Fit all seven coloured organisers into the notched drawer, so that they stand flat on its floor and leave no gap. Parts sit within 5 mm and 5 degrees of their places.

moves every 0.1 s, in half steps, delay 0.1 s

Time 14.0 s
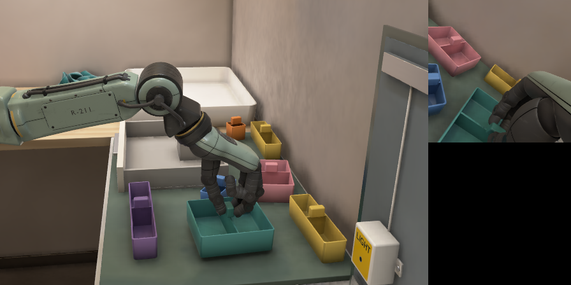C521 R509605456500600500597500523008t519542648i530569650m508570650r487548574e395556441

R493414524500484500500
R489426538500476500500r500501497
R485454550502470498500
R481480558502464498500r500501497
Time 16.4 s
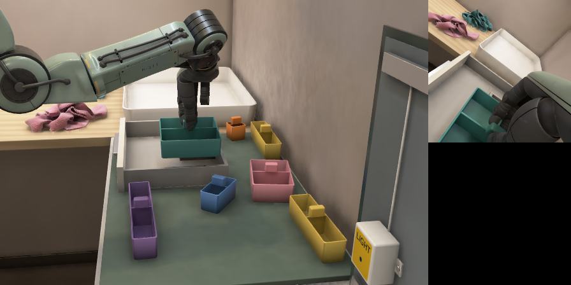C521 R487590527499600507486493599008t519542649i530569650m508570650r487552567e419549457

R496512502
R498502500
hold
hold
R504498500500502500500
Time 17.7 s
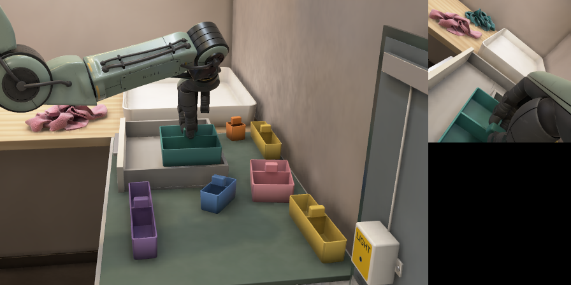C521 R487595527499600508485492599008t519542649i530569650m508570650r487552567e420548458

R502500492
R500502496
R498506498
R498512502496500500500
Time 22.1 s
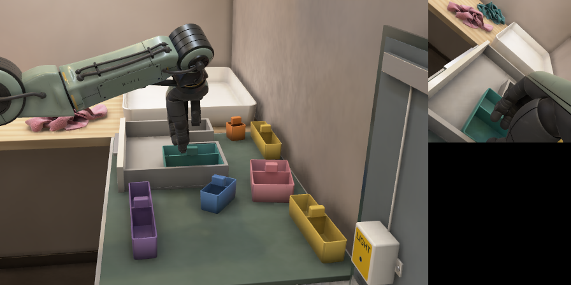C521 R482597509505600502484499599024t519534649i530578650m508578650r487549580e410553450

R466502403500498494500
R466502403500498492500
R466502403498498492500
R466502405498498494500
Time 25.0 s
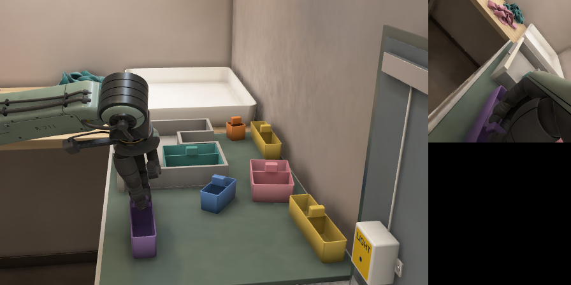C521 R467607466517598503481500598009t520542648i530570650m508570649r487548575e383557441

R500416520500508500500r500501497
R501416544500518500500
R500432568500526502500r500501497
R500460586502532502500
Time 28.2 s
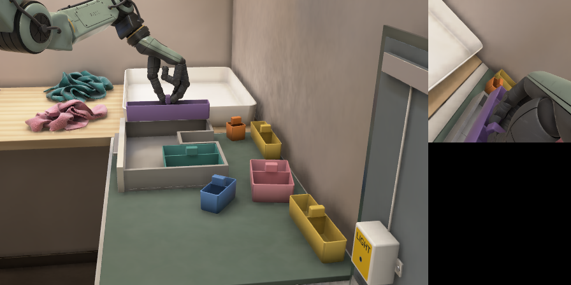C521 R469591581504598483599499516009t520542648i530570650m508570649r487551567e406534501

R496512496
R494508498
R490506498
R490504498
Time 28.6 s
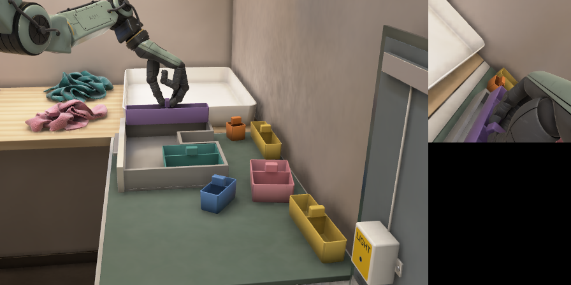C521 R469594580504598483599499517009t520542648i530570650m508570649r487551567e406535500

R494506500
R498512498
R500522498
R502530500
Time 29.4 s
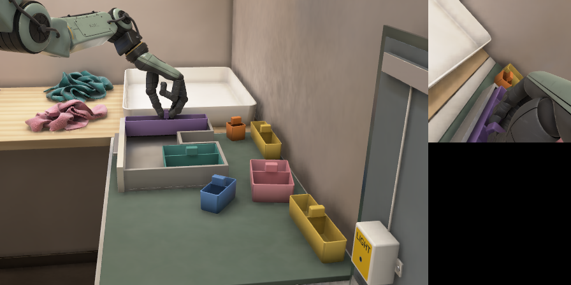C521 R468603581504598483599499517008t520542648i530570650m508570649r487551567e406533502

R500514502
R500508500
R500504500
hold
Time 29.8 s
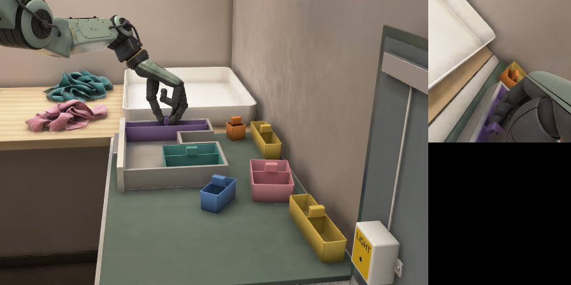C521 R468607581504598483599499517008t520542648i530570650m508570649r487551567e406532503

hold
Rt501516495i499491497m499492497
Rt500505498i500497499m500497499
Rt500499500i500501500m500501500
hold
Ri500501500m500501500
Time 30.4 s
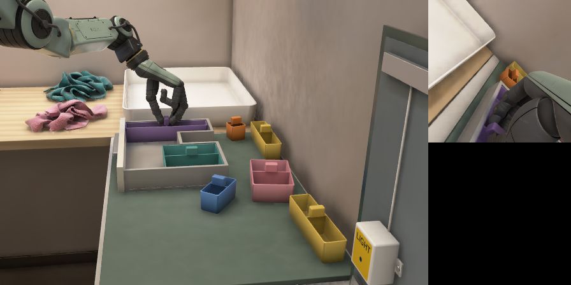C521 R468607581504598483599499517012t520540649i530571650m508571650r487551567e406532503

Rt500500499i500501500m500501500
Rt500499500i500502500m500502500
hold
Rt500498500
R500496498t500496500i500505500m500504500r500498504
R500488498m500504500r500499506
R500470500r500499506
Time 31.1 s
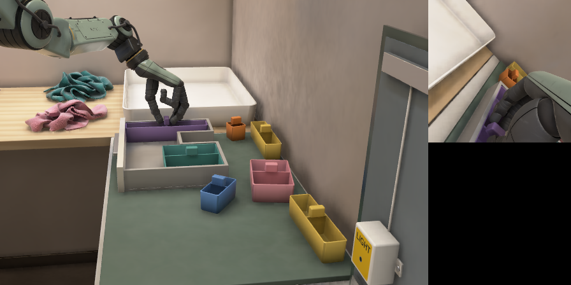C521 R468606581504598483599499517020t519537648i530576650m508575650r487550570e406532503

R500452500m500502500r500499507
R500436496500498500500t500499500m500501500r500499506
R502426490r500499505
R509420478500494500500
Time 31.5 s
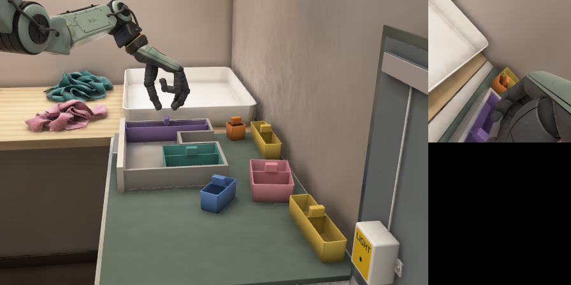C521 R468595581504599484598499518024t519535648i530578650m508578650r487549578e405534501

R515420466502490502500
R519426452502486502500
R525428441502484500500
R526430435502480502500
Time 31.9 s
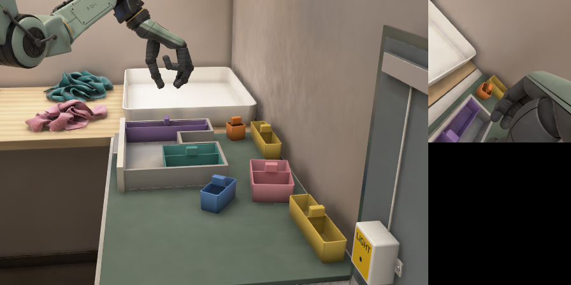C521 R471578573505599486597499526024t519535648i530578650m508578650r487548580e406539493

R528428427502478502500
R530438423502478502500
R532454423502478502500
R532474423502478502500
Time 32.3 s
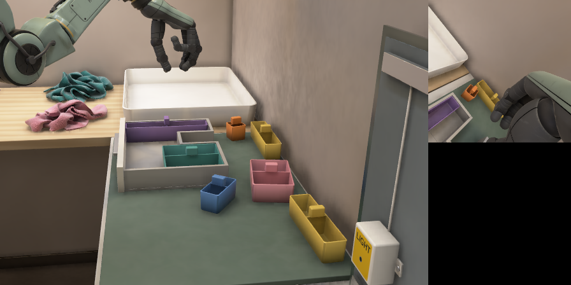C521 R478563557506599490591499542024t519535648i530578650m508578650r487548580e407545482

R532490425502478502500
R532498425502478504500
R530500425502478504500
R530500425502478502500
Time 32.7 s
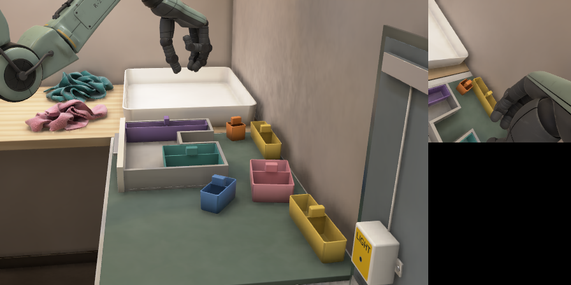C521 R484561541506600493582499557024t519535648i530578650m508578650r487548580e409549471

R530500425502478502500
R532500425502480504500
R532498425502480504500
R530500425502478504500
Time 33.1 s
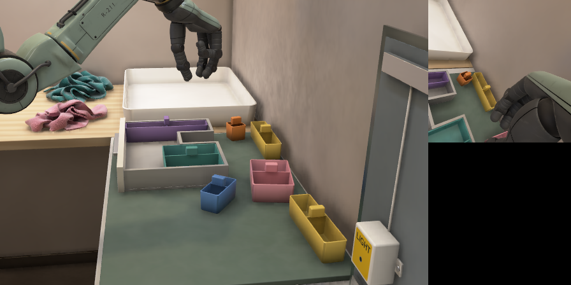C521 R491561524505600496572499570024t519535648i530578650m508578650r487548580e411551462

R530500425502478504500
R532500425502478504500
R532500425502478504500
R530500427502480504500
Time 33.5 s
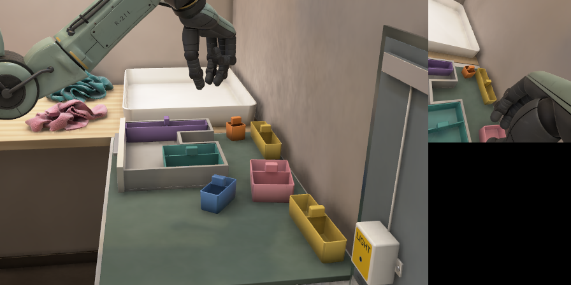C521 R498561508503600499559499581024t519535648i530578650m508578650r487548580e415550455

R528500431500480504500
R525500443500482502500
R519500458500488502500
R511500472500492502500
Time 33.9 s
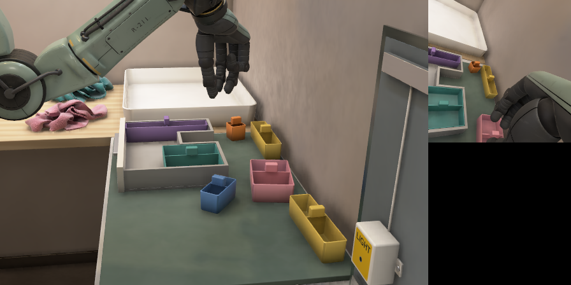C521 R504561494501600500546499589024t519535648i530578650m508578650r487548580e421549450

R506500486
hold
hold
hold
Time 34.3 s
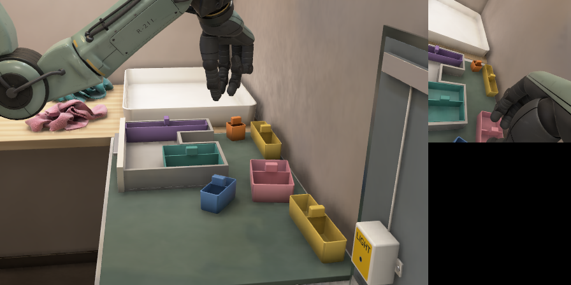C521 R505561491500600500544499590024t519535648i530578650m508578650r487548580e424548448

R500504500
R500514500e500514500
R500526500e502528500
R500538500e500538500
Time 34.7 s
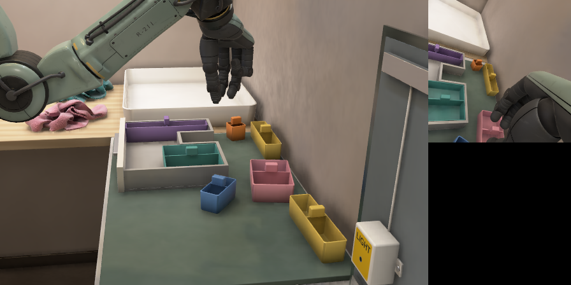C521 R505563491500600500544500590024t519535648i530578650m508578650r487548580e423549448

R500546500e498542500
R500550500e496544500
R500546500e498542500
R500542500e498542500
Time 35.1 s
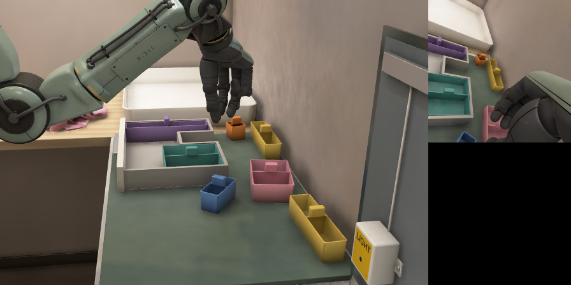C521 R505573491500600500544500590024t519535648i530578650m508578650r487548580e423558448

R500542500e500542500
R500542500e500542500
R500540500e500542500
R500540500e500540500
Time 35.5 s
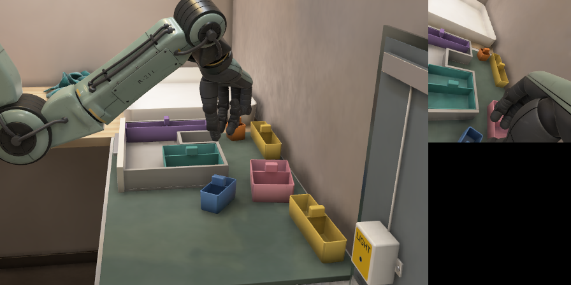C521 R505583491500600500544500590024t519535648i530578650m508578650r487548580e423567448

R500538500e500540500
R500538500e502540500
R500540500e500542500
R500542500e500542500
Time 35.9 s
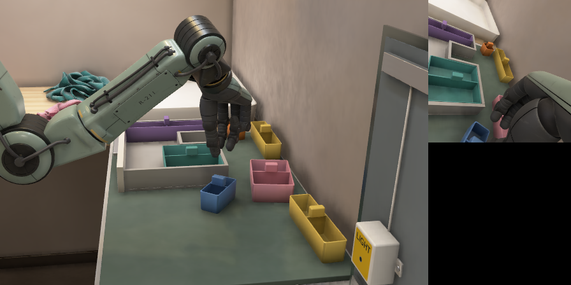C521 R505591491500600500544500590024t519535648i530578650m508578650r487548580e423576448

R500540500e500542500
R500534500e502540500
R500524500e506536502
R500512500
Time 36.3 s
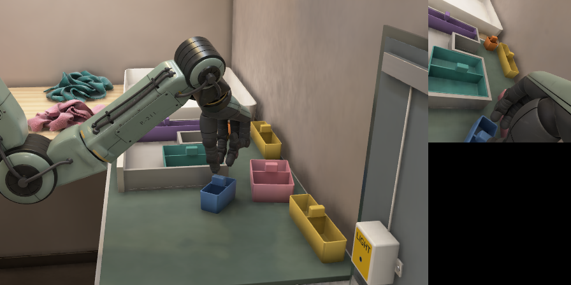C521 R505600491500600500544500590024t519535648i530578650m508578650r487548580e423585448

hold
hold
hold
hold
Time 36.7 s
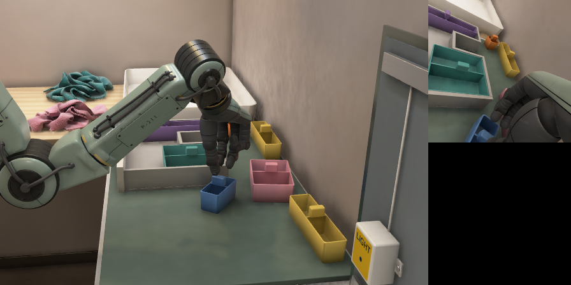C521 R505600491500600500544500590024t519535648i530578650m508578650r487548580e424588448

R498508498
R498516498t500501500i500498500m500498500
R498526498t501502500m500499500
R498534498t501508499i500496499m500496499r500500497
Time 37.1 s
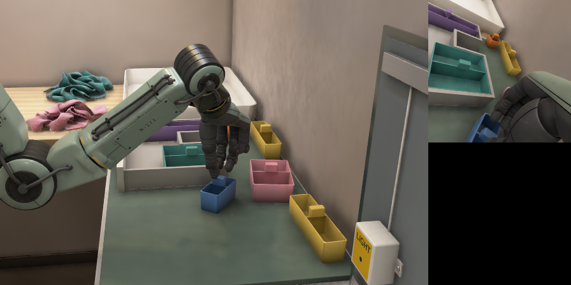C521 R505603491500600500544500590023t519535648i530577650m508577650r487548580e423588448

R498530500t500502500i500497500m500498500r500500501
R500518500t500503500i500495500m500496500r500500501
R500510500m500496501
Rt500502501i500495500m500496500
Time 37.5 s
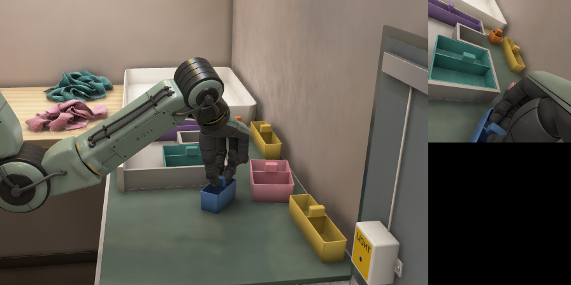C521 R504608491500600500544500590014t520539648i531572650m508573650r487548580e420589447

Rt500503501i500499500m500495500
Rt500502499i500498499m500498499
Rt501511496i499494498m500495497r500500497
Rt502519493i498490497m499491496r500500496
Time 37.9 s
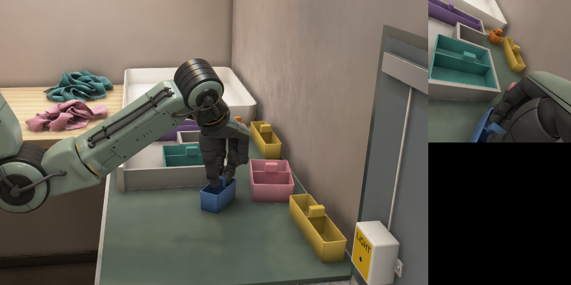C521 R504608491500600500544500590011t520540649i531570650m508570650r487548580e420589447

R500498500t502521492i498490496m499491495
R500490500t502521492i498489496m499490496r500500496
R500474502
R498444508500504502500r500500497
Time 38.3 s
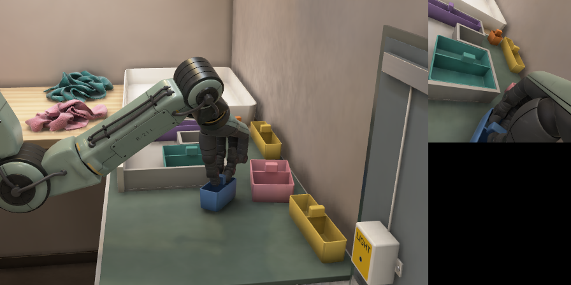C521 R504607491500600500544500590008t520542648i530570650m508569649r487549575e420589447

R495418522500508502500r500501497
R489414548500516502500
R482430574502524502500t502520493r500501497
R478460593502530504500
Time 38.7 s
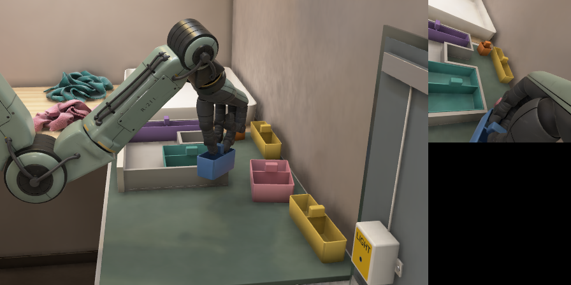C521 R503591498499600501553500585008t520542648i530570650m508570650r487550571e426587451

R476484603504534504500r500501497
R475496607504536504500
R475500607504536502500
R475502607506536502500r500501499
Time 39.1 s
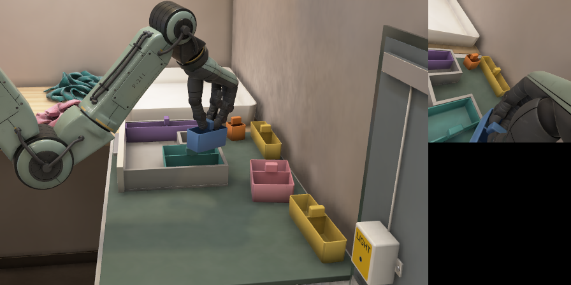C521 R497587521497600503573500569009t520542648i530570650m508569650r487551568e424586462

R475502605506536502500
R475500605506536502500
R475498605506536500500
R475500605504536500500
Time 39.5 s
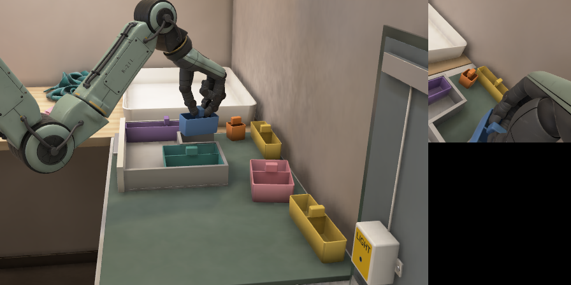C521 R492587544496600508589500546008t520542648i530570650m508569650r487551567e420584474

R475502605504534500500
R476512593506532500500
R480522577506526500500
R487526548504516500500
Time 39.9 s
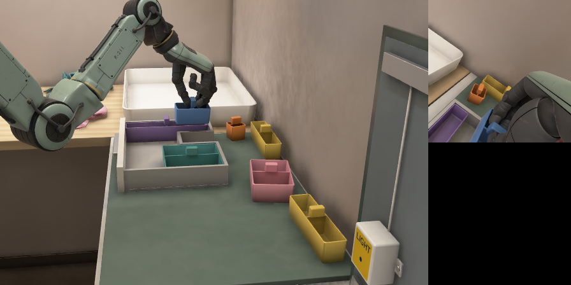C521 R486589566498599512598499522008t520542648i530570650m508569650r487551567e417579487

R495522524502508500500
R498514508
hold
hold
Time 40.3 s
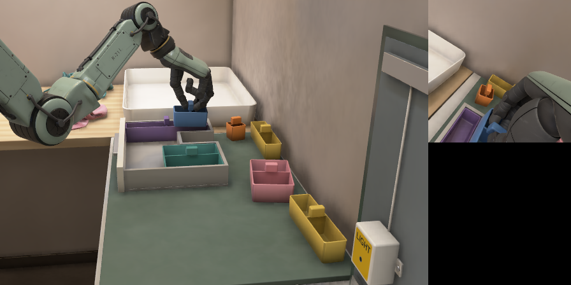C521 R485593572499599513599499516008t520542648i530570650m508569650r487551567e415577491

hold
hold
R500498498502500496500
R500498500504500492500
R500506500
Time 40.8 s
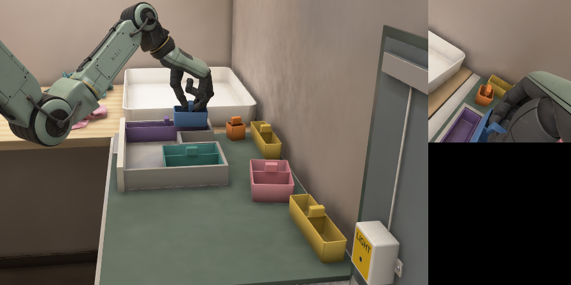C521 R485593571500599514599498517008t520542648i530570650m508569650r487551567e415578490

R500512500
R500514500
R500510500
R500506496
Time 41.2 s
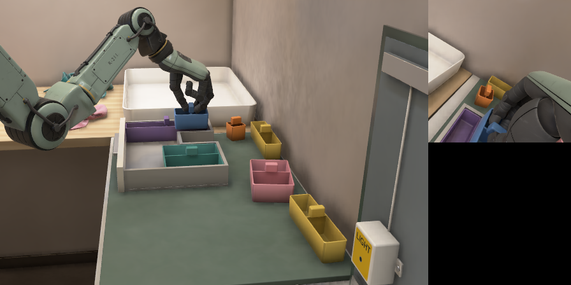C521 R485595572503599515598495516008t520542648i530570650m508569650r487551567e413579489

R500502492
R502500490
R502500492
R500504498496500500500
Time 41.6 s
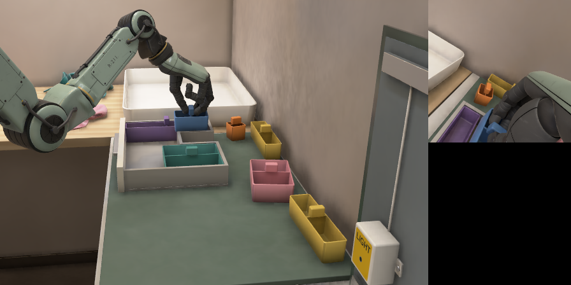C521 R486596570503599515598495517008t520542648i530570650m508569650r487551567e413580488

R500508504492500498500
R498514508488500498500
R498520510486500498500
R500528510486500498500t501520493
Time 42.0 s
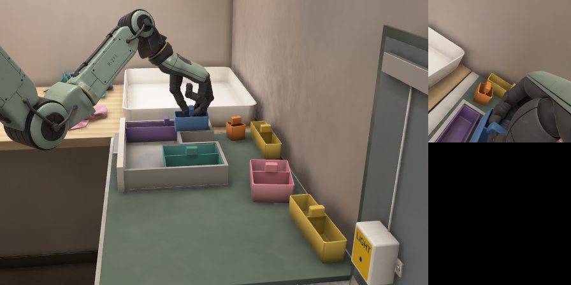C521 R485596571504599510598495517008t520542648i530570650m508569650r487551567e413579490

R502536506488500498500
R506538504
R508526504
R504520502
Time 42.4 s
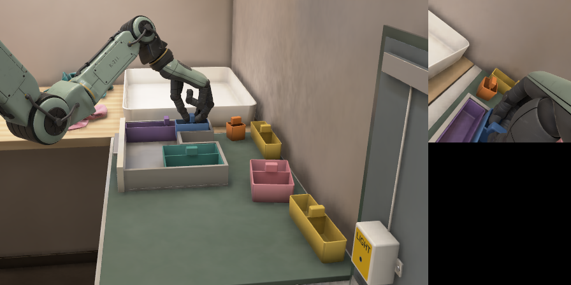C521 R486603572505600502598495518008t520542648i530570650m508570650r487551567e413577492

R502514500
R502512500
R502510500
hold
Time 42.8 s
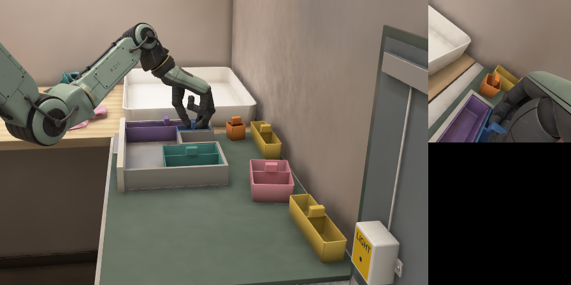C521 R487606573505600502598495518009t520542648i530569650m508569650r487551567e413578491

R500500500
hold
hold
Rt500511497i499495498m500495498
Rt501500500i500499500m500499500
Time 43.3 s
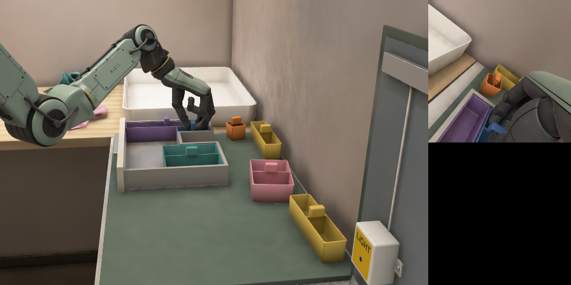C521 R487607573505600502598495517009t520542648i530569650m508569650r487551567e413578491

Rt500499500i500501500m500501500
hold
Rt500500499i500501500m500501500
Rt500499500i500501500m500501500
Rt500499500i500502500m500502500
Ri500501500m500501500
R500494500t500498500i500503500m500503500r500500501
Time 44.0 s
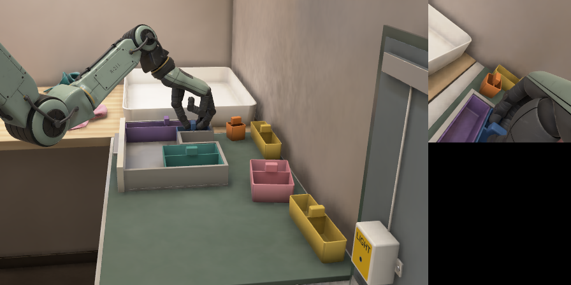C521 R487607573505600502598495518015t520539648i530572650m508572650r487551567e413578491

R500482500t500496500i500505500m500505500r500498506
R502466500498498500500r500497508
R504452502498492500500r500497508
R508456506496484500500r500499506
